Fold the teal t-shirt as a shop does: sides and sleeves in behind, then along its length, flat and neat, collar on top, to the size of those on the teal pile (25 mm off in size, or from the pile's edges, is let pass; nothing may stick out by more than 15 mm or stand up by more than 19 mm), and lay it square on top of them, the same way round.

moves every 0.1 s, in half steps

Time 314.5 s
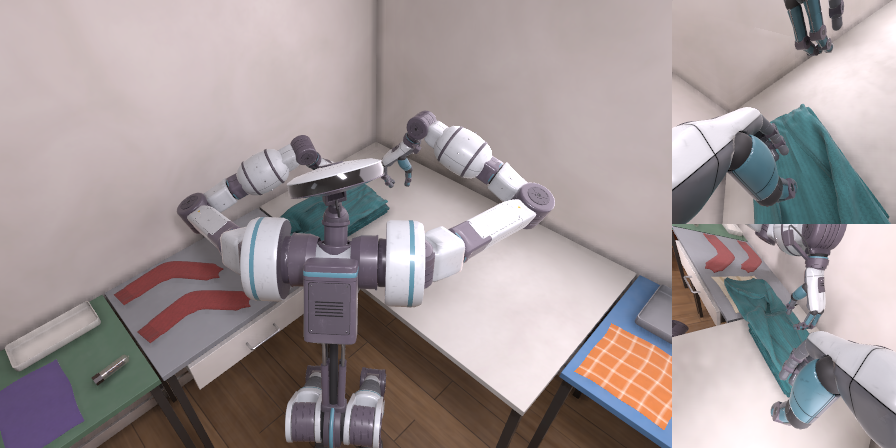C542 R546759597520598492408521533040t522527654i529588655m506589654e640735526 L480779611493600494426491433042t521473653i530411654m506411654e361758563

L508504502502500499500
L517510504502498499500
L528518505502496499500
L536522505502494499500
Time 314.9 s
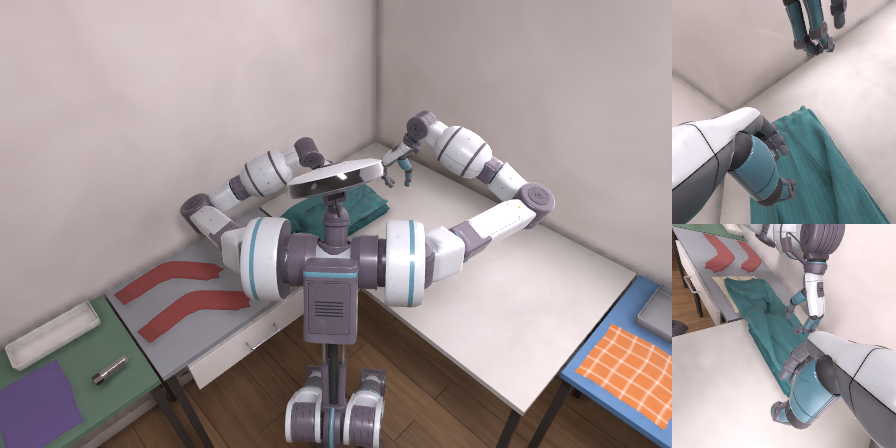C542 R546759597520598492408521533040t522527654i529588655m506589654e640735526 L484781612494600495427492432042t521473653i530411654m506411654e363760564

L544528507503494497500
L549534510505492495500
L551542509505488495500e534528513
L551546509506488493500e534528511
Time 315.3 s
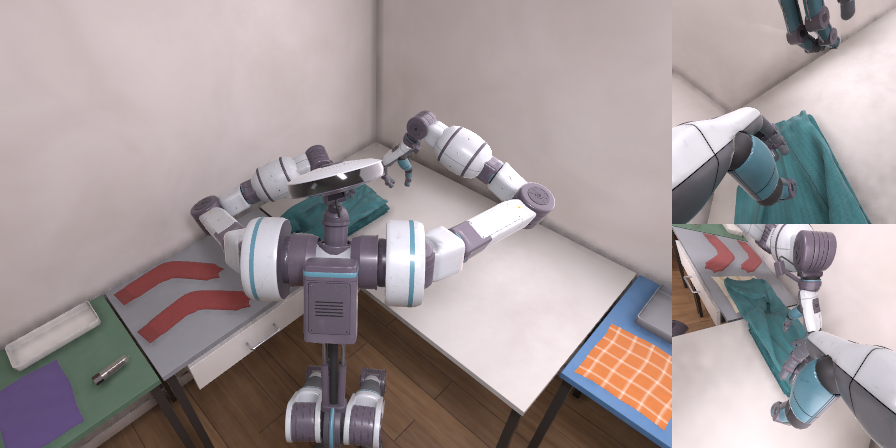C542 R546759597520598492408521533040t522527654i529588655m506589654e640735526 L493788613497600497431496427042t521473653i530411654m506411654e370765567

L549546510508488494500
L543544509507488496500
L533538508507490496500
L525534506505490495500
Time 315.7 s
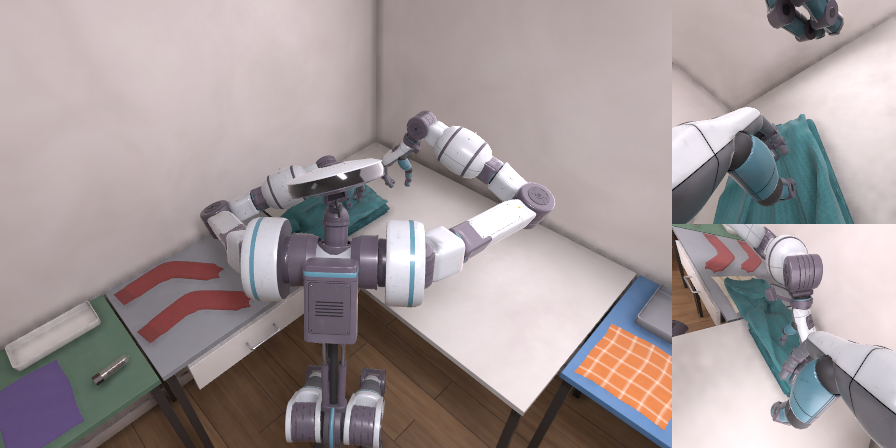C542 R546759597520598492408521533040t522527654i529588655m506589654e640735526 L503798616501600501438502421042t521473653i530411654m506411654e377771568

L517526504505492497500
L512518503
L506510501502498499500
hold
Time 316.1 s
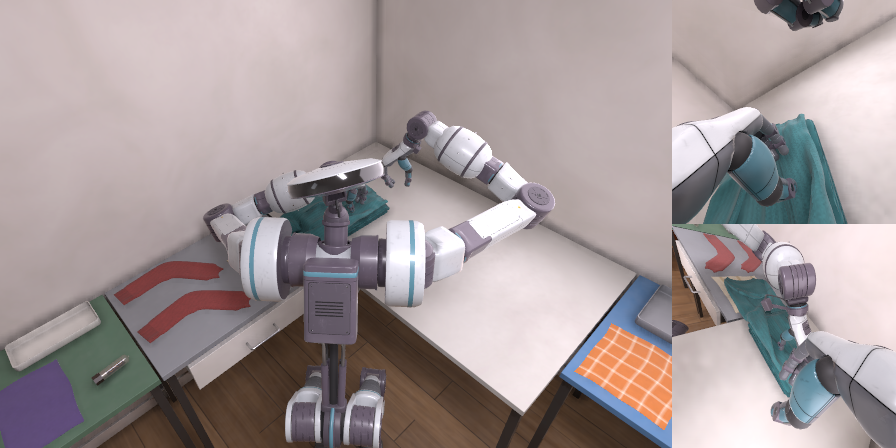C542 R546759597520598492408521533040t522527654i529588655m506589654e640735526 L505801616502600503441504419042t521473653i530411654m506411654e379775568

hold
hold
hold
L500508500
L500516500
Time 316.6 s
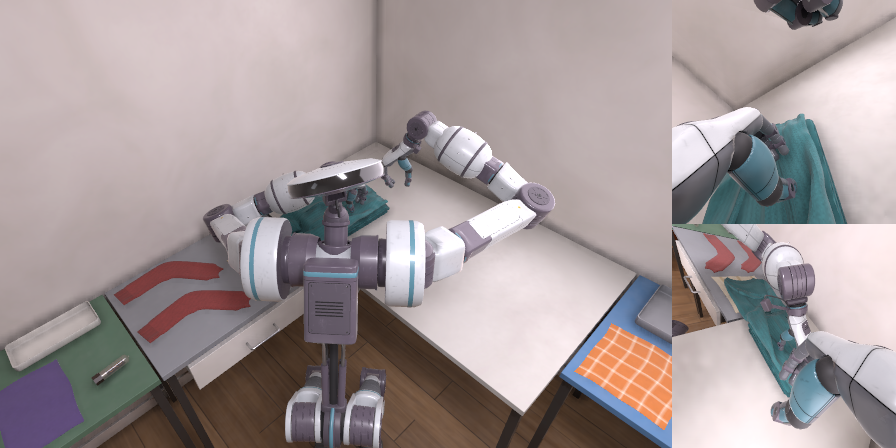C542 R546759597520598492408521533040t522527654i529588655m506589654e640735526 L505802616502600503441504419042t521473653i530411654m506411654e379775568

L500520500
L500516500
L500510500
hold
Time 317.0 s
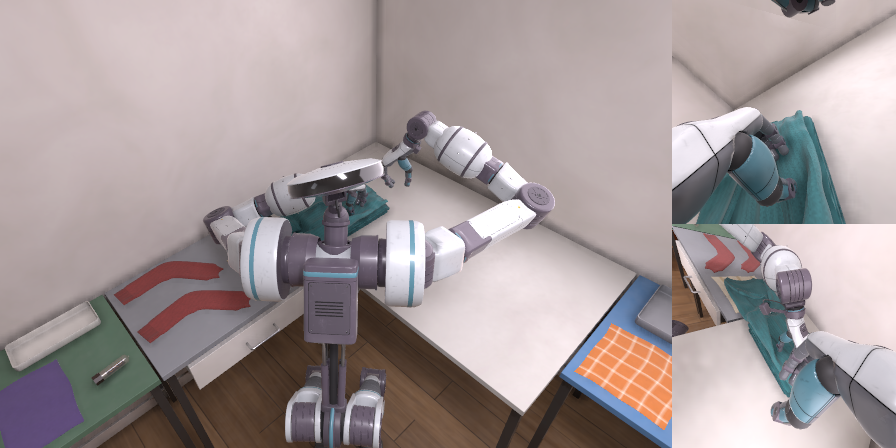C542 R546759597520598492408521533040t522527654i529588655m506589654e640735526 L505805616502600503441504419042t521473653i530411654m506411654e379777567

L500502500
hold
Lt500501500
hold
Lt500497500i500502500m500503500
L500502500t500496500i500504500m500505500
Lm500505500
Lt500496500i500504500m500505500
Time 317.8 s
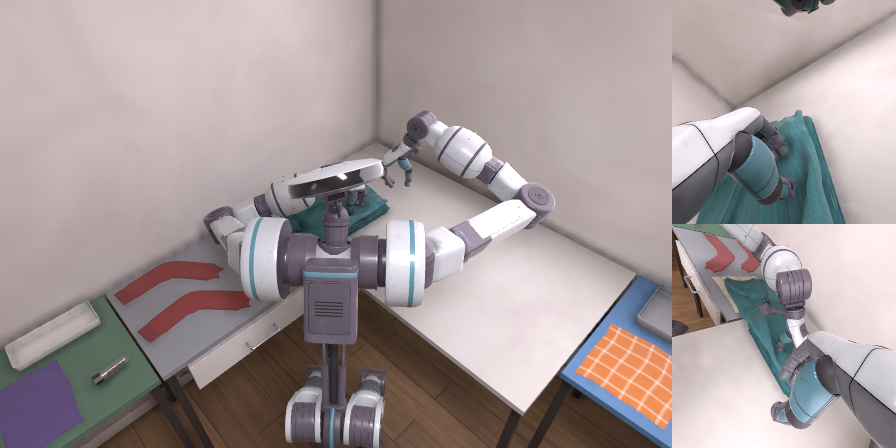C542 R546759597520598492408521533040t522527654i529588655m506589654e640735526 L505805616502600503441504419037t521471653i530413654m506414654e379777567

Lt500496500i500504500m500505500
Lt500496500i500504500m500505500
Lt500496500i500504500m500505500
Lt500495500i500504500m500505500
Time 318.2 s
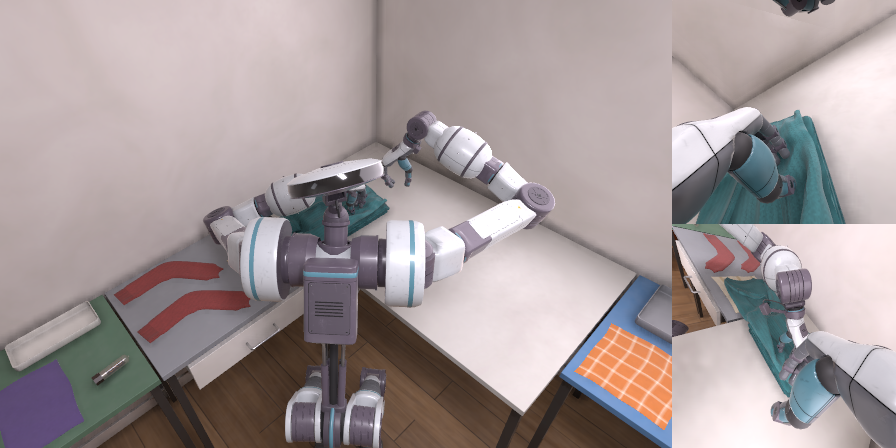C542 R546759597520598492408521533040t522527654i529588655m506589654e640735526 L505805616502600503441504419028t521468653i530419654m506421655e379777567

Lt500495500i500504500m500505500
Lt500494500i500504500m500505500
Lt500494500i500504500m500505500
Lt500493500i500504500m500505500
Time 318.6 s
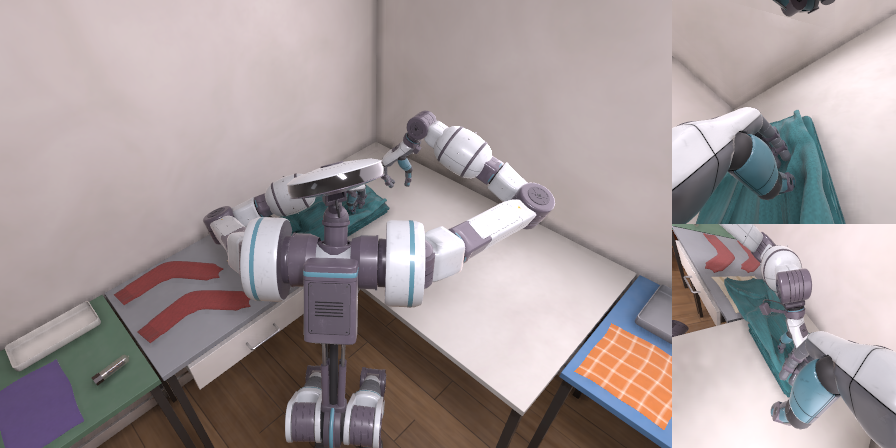C542 R546759597520598492408521533040t522527654i529588655m506589654e640735526 L505805616502600503441504419019t521464654i530423654m506427655e379777567

Lt500493499i500505500m500505500
Lt500492499i500505500m500506500
Lt500493500i500505500m500506500
Lt500494500i500506500m500506500
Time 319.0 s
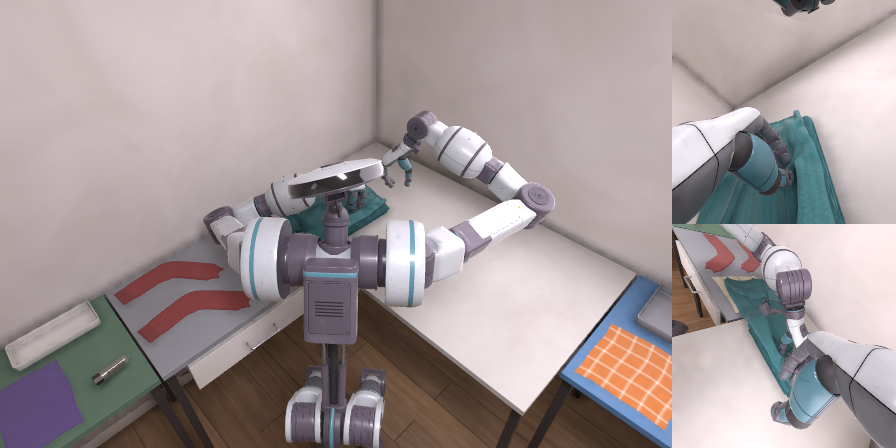C542 R546759597520598492408521533040t522527654i529588655m506589654e640735526 L505805616502600503441504419006t521457654i530428655m506434655e379777567

Lt500494500i500506500m500505500
Lt500492499i500507499m500504499
L500498500t500492499i500507499
L498492501500502500500t501495499i500506499
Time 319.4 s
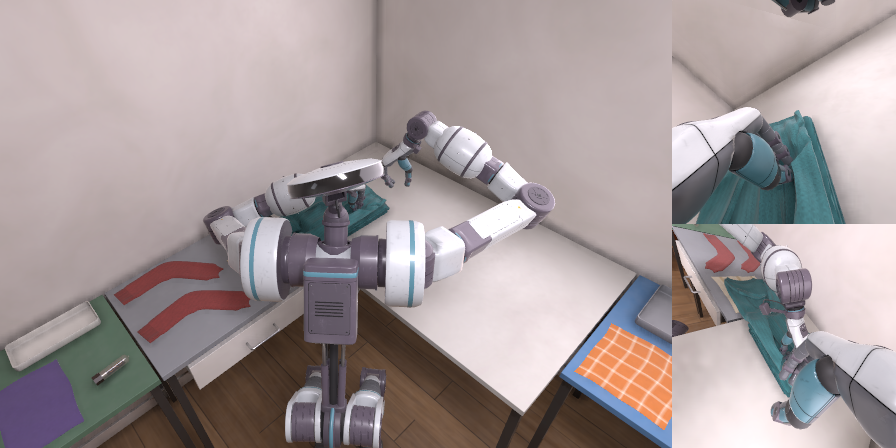C542 R546759597520598492408521533040t522527654i529588655m506589654e640735526 L505804616502600503441504419000t521455655i530433656m505438655e379777567

L496486501500504500500t501487496i500508497m501504498
L491480502500506500500t502478492i499513494m501507496
L489474503500510500500t503469488i499518492m501510495e487476503
L488472505500512500500i499519492
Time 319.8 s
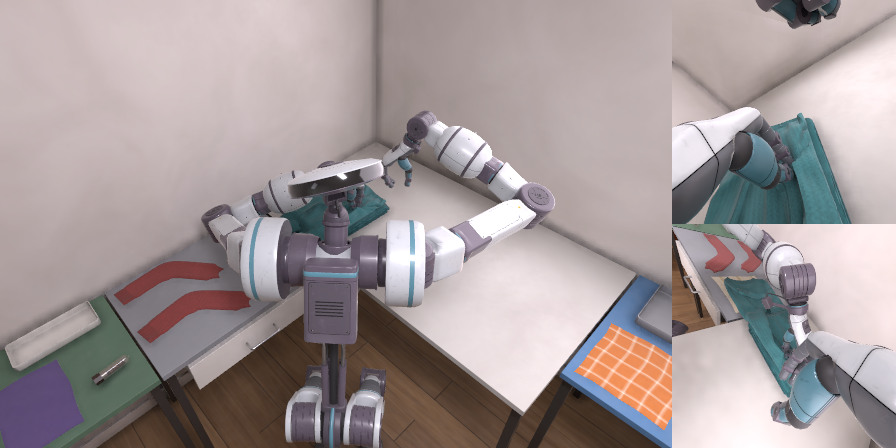C542 R546759597520598492408521533040t522527654i529588655m506589654e640735526 L504801616502600503437504422000t521453654i531434655m506439655e377774567

L487476509500516500500t503470488i498519492
L485482511500520500500
L485486513500520500500
L485490511498520500500
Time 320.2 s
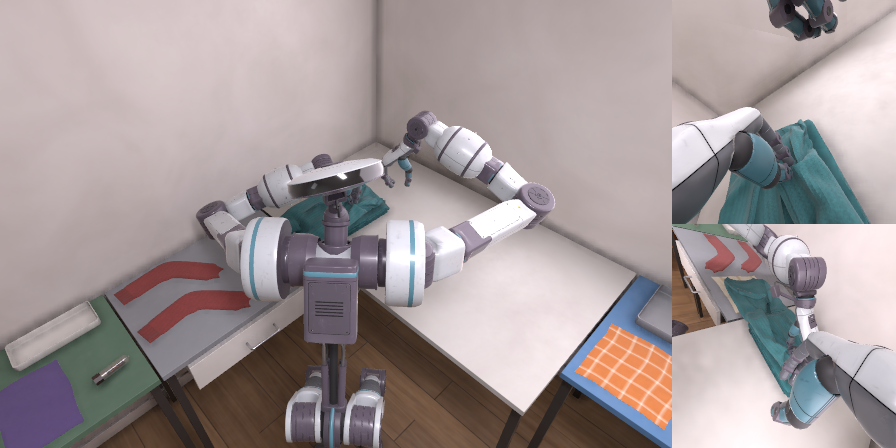C542 R546759597520598492408521533040t522527654i529588655m506589654e640735526 L501796619502600503428504431000t521452654i531435655m506439655e373770567

L489494510498518500500
L491496510500514500500
L494498507500510498500
L494500507500508500500
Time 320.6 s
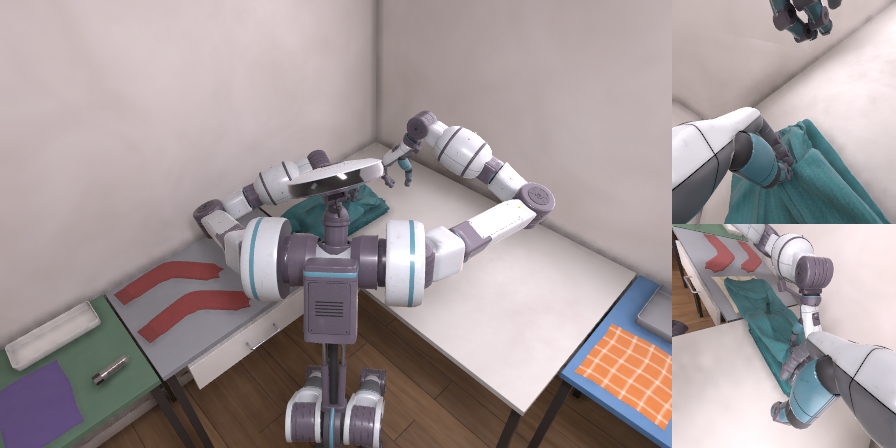C542 R546759597520598492408521533040t522527654i529588655m506589654e640735526 L499795620503600503421504439000t521452654i531435655m506439655e371768566

L495502503498506500500
L498500501
hold
hold
hold
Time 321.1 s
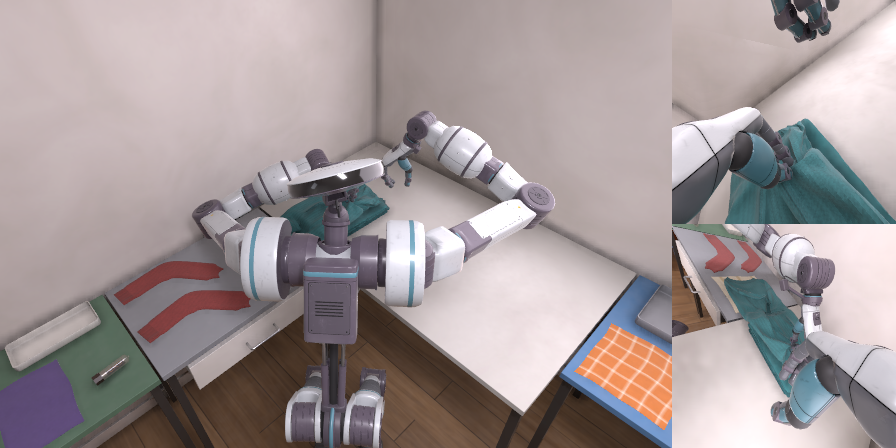C542 R546759597520598492408521533040t522527654i529588655m506589654e640735526 L499796621503600502419504441000t521452654i531435655m506439655e371768566

L505498505502498500500
L507496512
L512496517500496500500
L516498520500492500500
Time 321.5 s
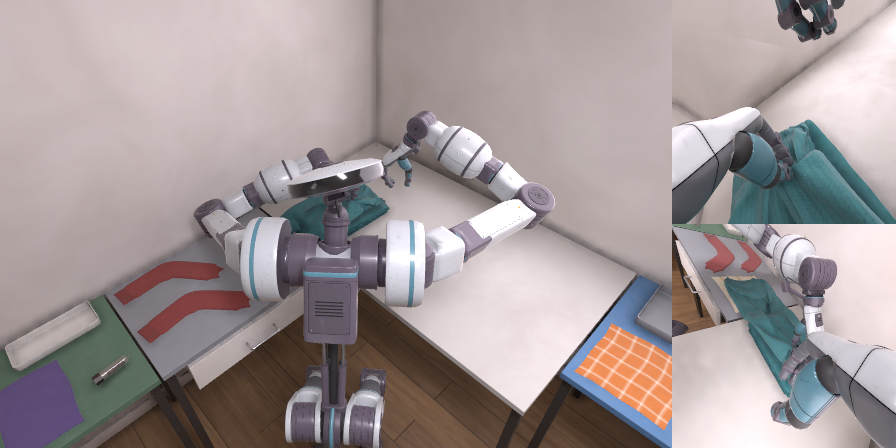C542 R546759597520598492408521533040t522527654i529588655m506589654e640735526 L500795623503600502420504440000t521452654i531435655m506439655e373768567

L518502519500490500500
L515504514500490500500
L512506509500492500500
L506506508502492500500e507498504
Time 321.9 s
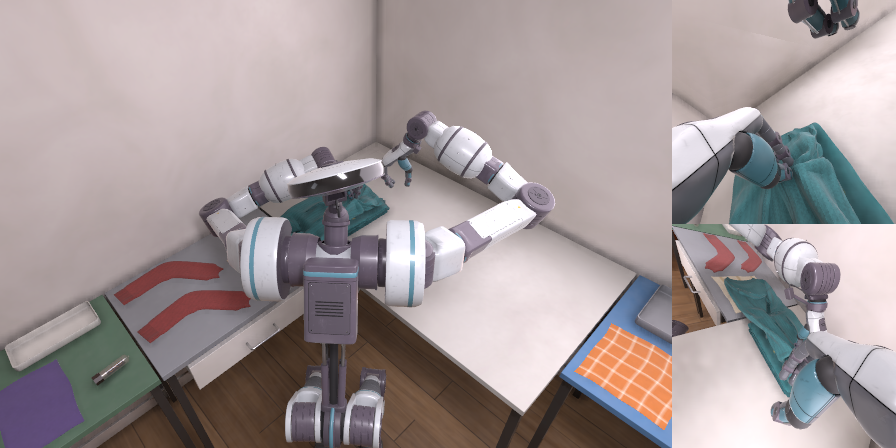C542 R546759597520598492408521533040t522527654i529588655m506589654e640735526 L503796626503600502424504435000t521452654i531435655m506439655e377769569

L503506505
hold
hold
hold
hold
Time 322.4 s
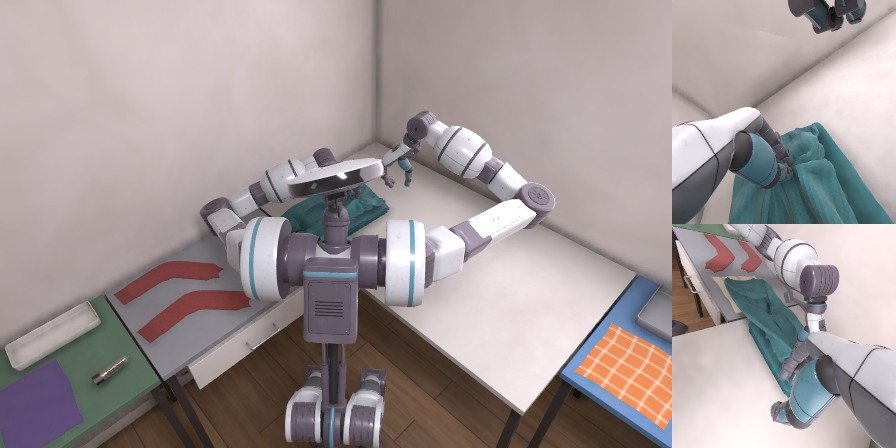C542 R546759597520598492408521533040t522527654i529588655m506589654e640735526 L504797627503600503426504433000t521452654i531435655m506439655e377769569

L501498496
L502496490
L503494486
L502494482
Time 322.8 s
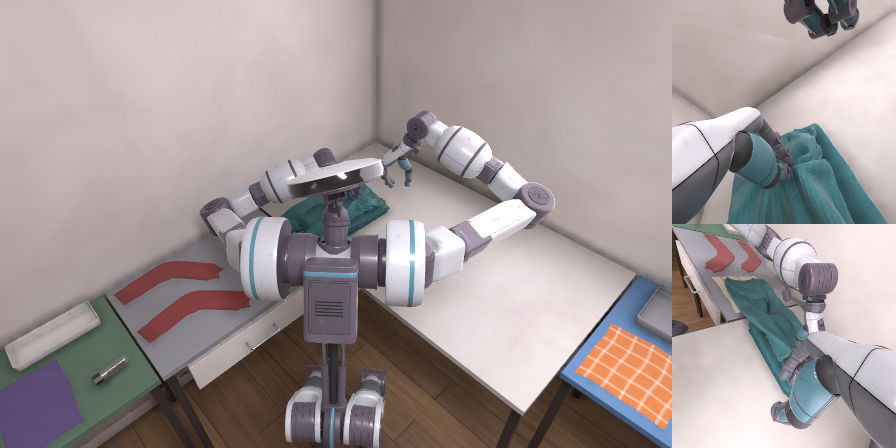C542 R546759597520598492408521533040t522527654i529588655m506589654e640735526 L504796625503600503426504433000t521452654i531435655m506439655e377769569

L505494479
L508498475
L515504471498502500500
L518512469498506500500
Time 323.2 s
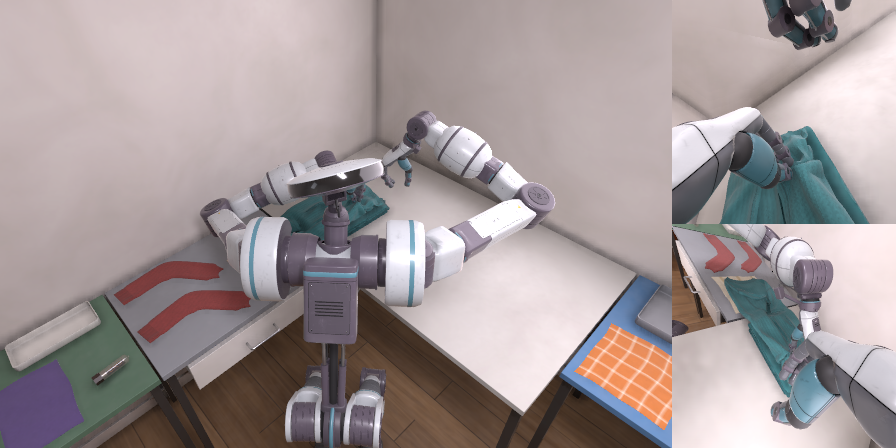C542 R546759597520598492408521533040t522527654i529588655m506589654e640735526 L506796619503600502425504434000t521452654i531435655m506439655e377770569

L514518479500506500500
L507524489500506500500
L501528496
L498528501500504500500
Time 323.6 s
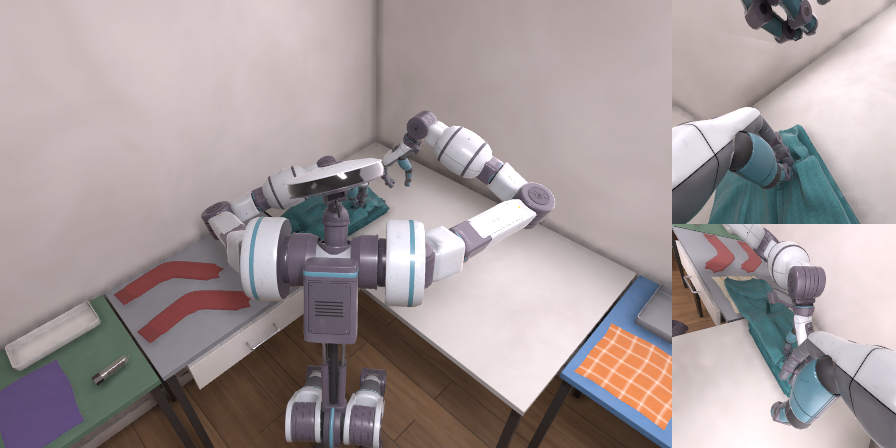C542 R546759597520598492408521533040t522527654i529588655m506589654e640735526 L507801617503600502423504437000t521452654i531435655m506439655e378772568

L496524507
L496520507
L496514507
L499510506e498496501
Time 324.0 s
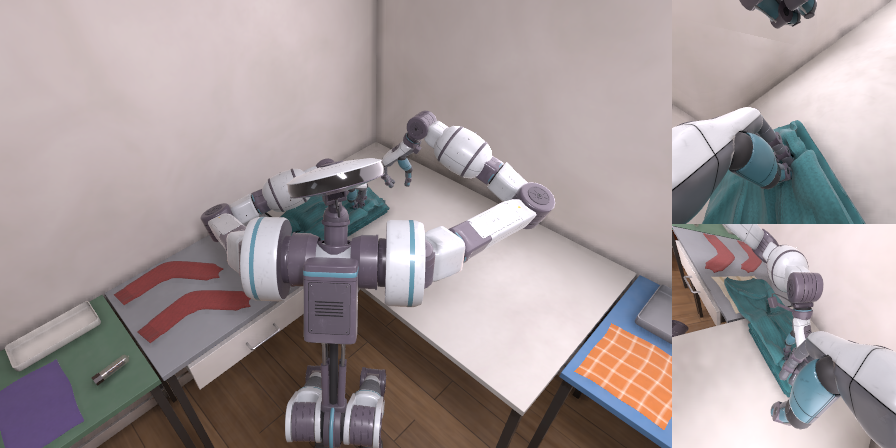C542 R546759597520598492408521533040t522527654i529588655m506589654e640735526 L507804618503600502422504438000t521452654i531435655m506439655e377774567

L499506504
hold
hold
L500504502
L499500506
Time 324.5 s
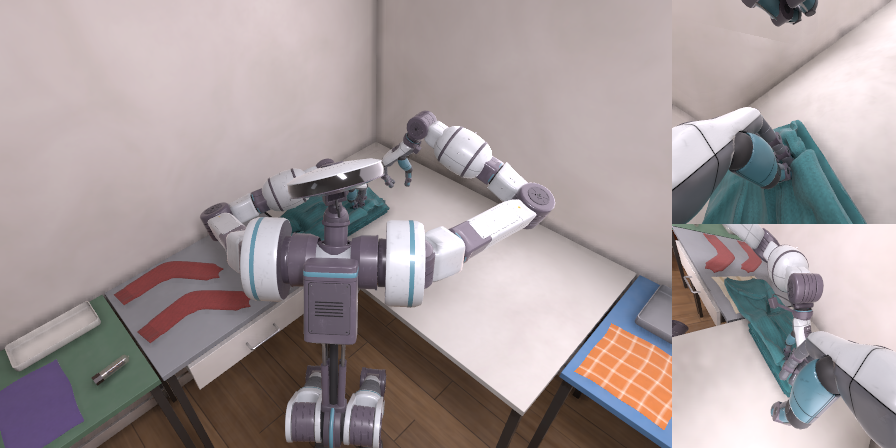C542 R546759597520598492408521533040t522527654i529588655m506589654e640735526 L507804619503600502422504438000t521452654i531435655m506439655e377773567

L497492512500498500500
L496492516500496500500
L496500516
L497506512
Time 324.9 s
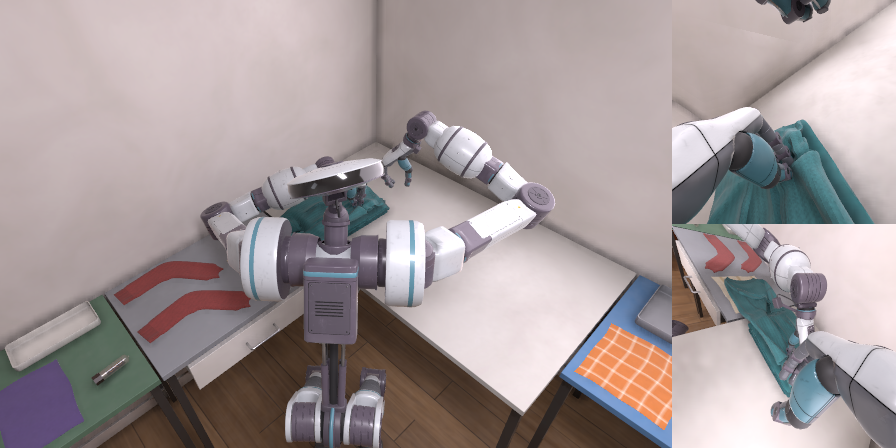C542 R546759597520598492408521533040t522527654i529588655m506589654e640735526 L506804621503600502423504436000t521452654i531435655m506439655e377772568

L497510505
L500510502
hold
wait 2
Lt503476491i498514494m501505497
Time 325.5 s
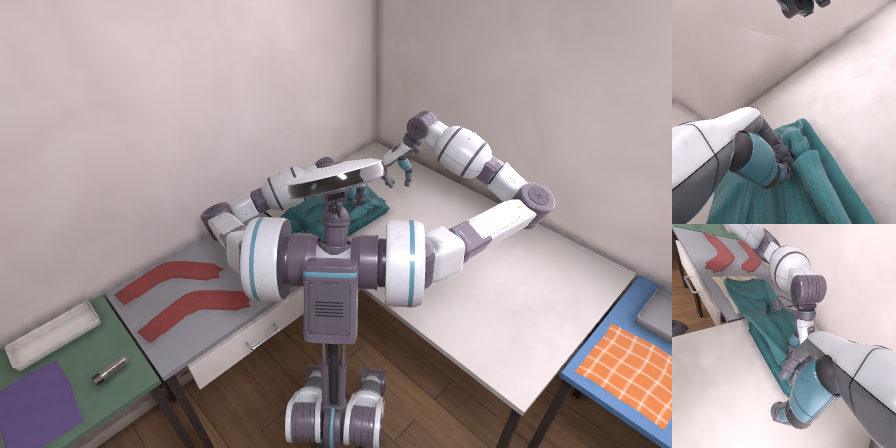C542 R546759597520598492408521533040t522527654i529588655m506589654e640735526 L506804622503600503423504436000t521452654i531435655m506439655e377773568

Lt501497497i499494500m500488500
Lt501520500i499475500m500473502
Lt501531500i499472500m500462502
Lt500530500i499476499m500470499
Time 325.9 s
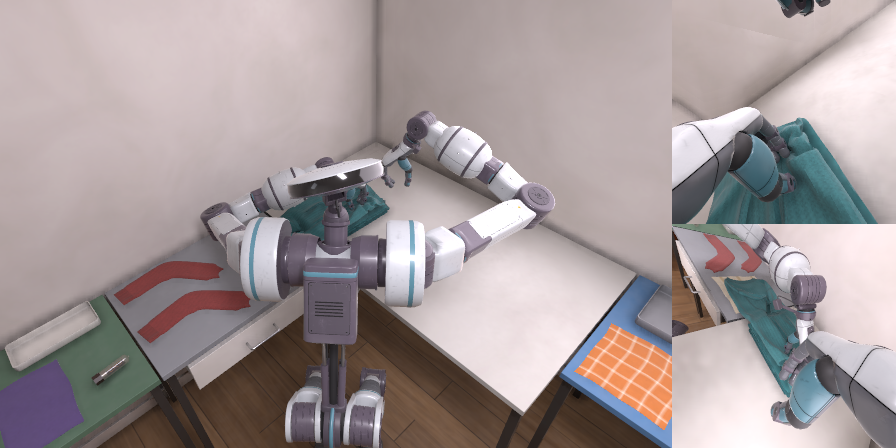C542 R546759597520598492408521533040t522527654i529588655m506589654e640735526 L506804622503600503423504436042t522473654i530413655m506409656e377773567

Lt500519499i500478498m500480497
Lt500511499i500482499m500490497
L500502500t500507499i500487499m500499499
Li500502501m500505501
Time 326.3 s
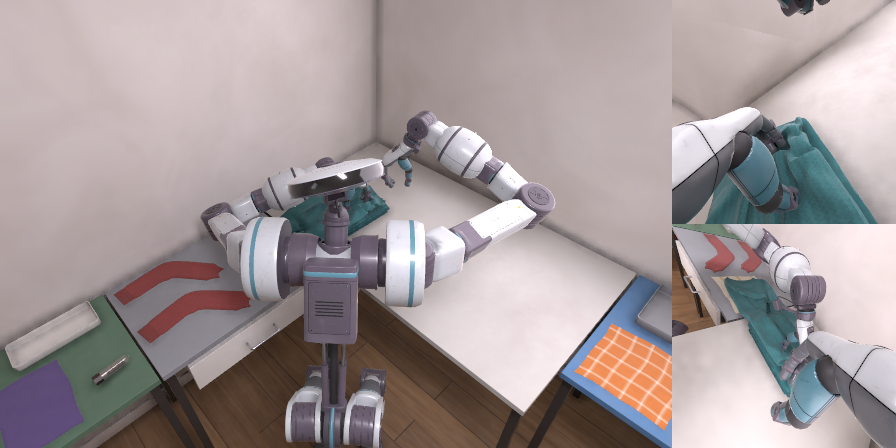C542 R546759597520598492408521533040t522527654i529588655m506589654e640735526 L506805622503600502423504436072t521487652i529393653m506396653e377773568

Lt500493500m500500501
Lt501483500i500510501m500500501
Lt501476499i500512500m500502500
Lt501479497i500512499m500504499
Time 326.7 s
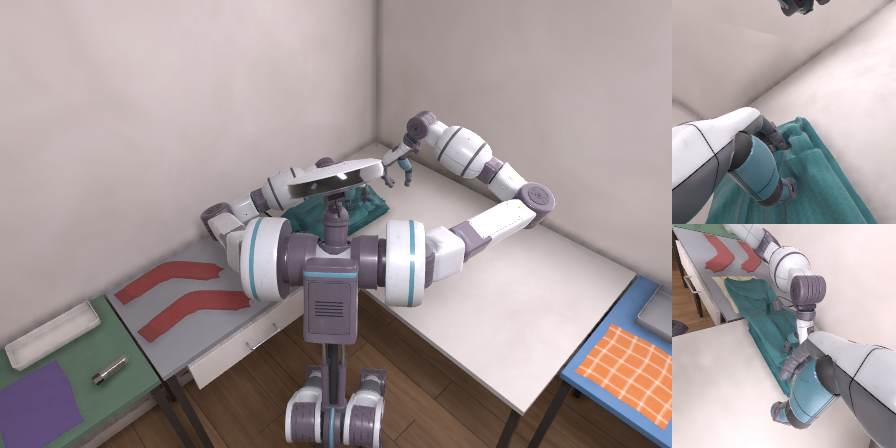C542 R546759597520598492408521533040t522527654i529588655m506589654e640735526 L506805622503600502423504436046t522468652i529406654m506399654e377773567

Lt500489498m500505499
Lt500497500i500503500m500504500
Lt500503502i500500501
Li500499501m500502501
Lt500503501
Lm500502501
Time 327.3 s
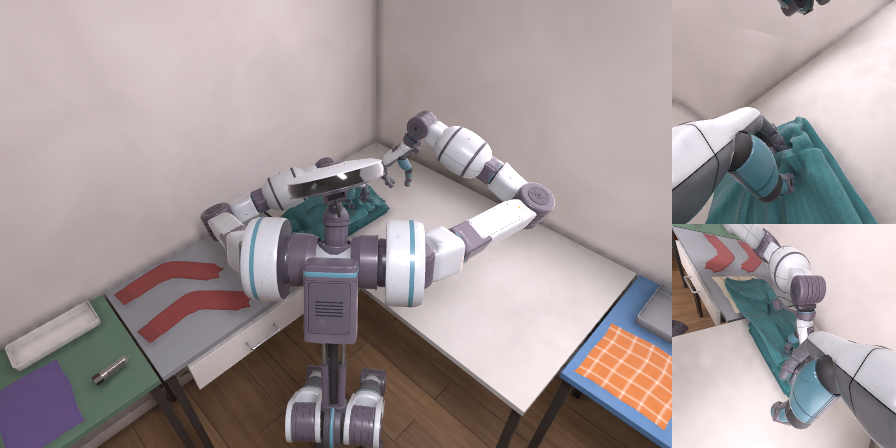C542 R546759597520598492408521533040t522527654i529588655m506589654e640735526 L506805622503600503423504436038t522466652i529410654m506405654e377773567

hold
L500496500t499502501m500501500
L500490500
L500480500
L498472501
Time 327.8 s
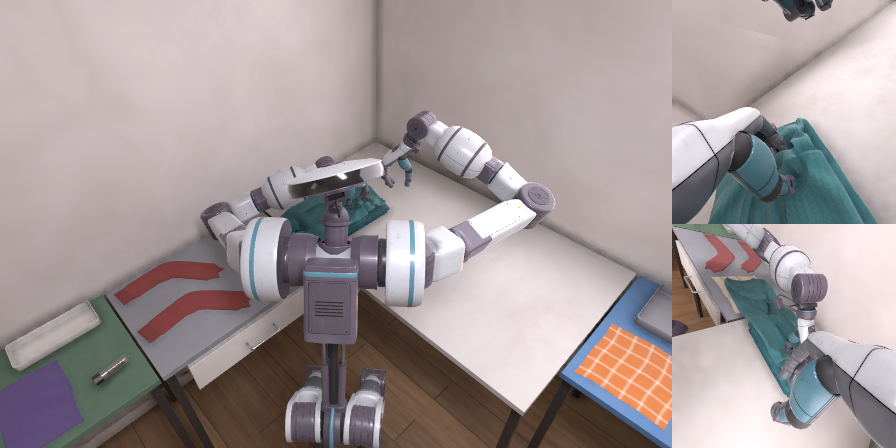C542 R546759597520598492408521533040t522527654i529588655m506589654e640735526 L506803622503600502423504436040t521468653i529410654m506406654e377772568

L497464503500498502500
L494460507t500506500m500504500
L488454514497498503500t500510500i500497500m500501500
L480450522495498503500t500512500i500493500m500496500
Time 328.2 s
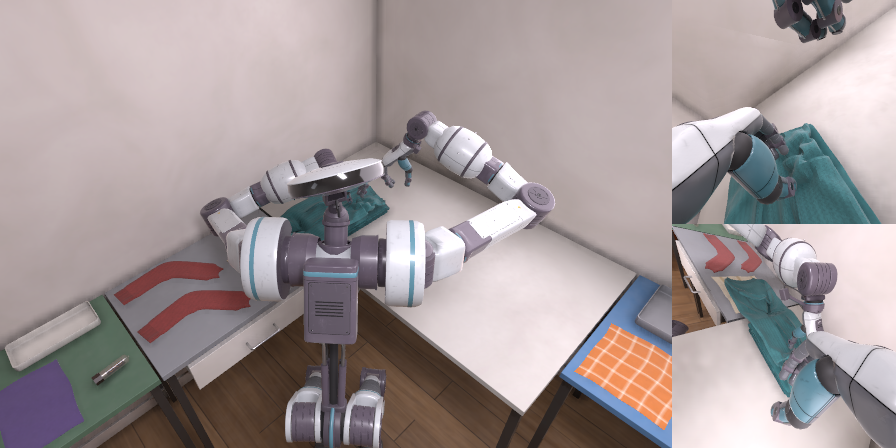C542 R546759597520598492408521533040t522527654i529588655m506589654e640735526 L504795623502600502424502435044t521473653i529409654m506408654e377768570

L473448526495498505500t500509500i500493500m500494500
L468450531495498505500e497456514
L465448535497496505500t500503500
L465450535497496505500
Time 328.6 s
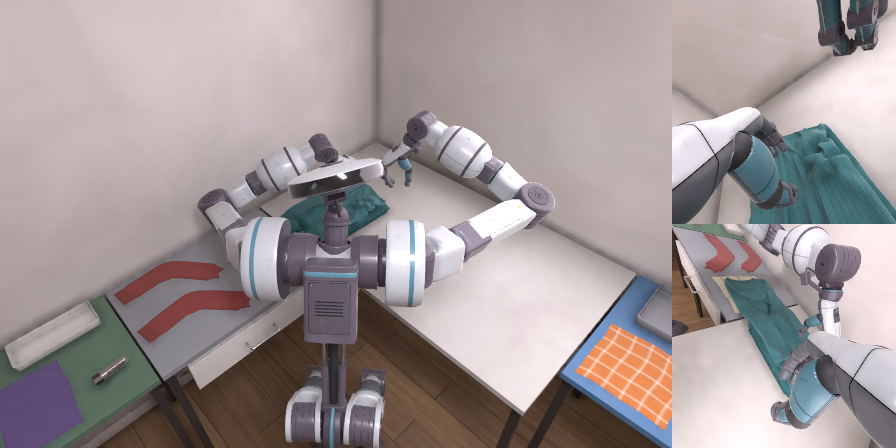C542 R546759597520598492408521533040t522527654i529588655m506589654e640735526 L498784630498600499425498434059t521482653i529402654m506402654e376760572

L465454533494498507500
L466454531494500507500
L464456528495500505500
L460456527497500505500
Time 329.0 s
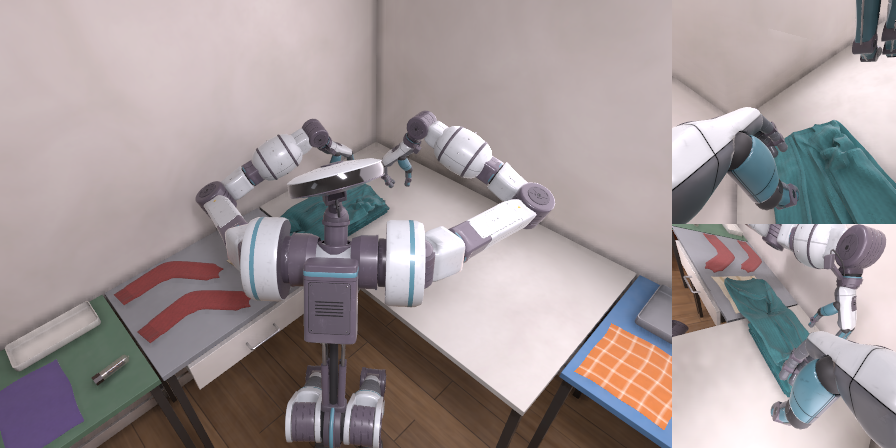C542 R546759597520598492408521533040t522527654i529588655m506589654e640735526 L490774636494600495426492434060t521482653i529402654m506402654e376754574

L461460525497500505500
L464464522497500505500
L469472519497500503500
L473476516497500503500
